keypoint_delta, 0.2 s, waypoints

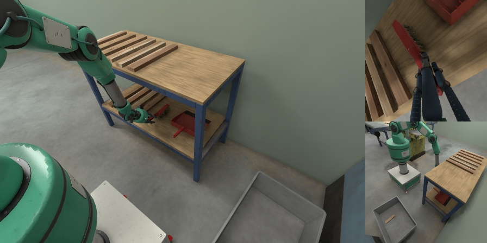R -258 929 958, 39 74 55, 82 0 -58, 32. Camera 1274, -2 71 71, 100 3 0

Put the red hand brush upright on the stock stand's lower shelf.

R500501499464498526536498476
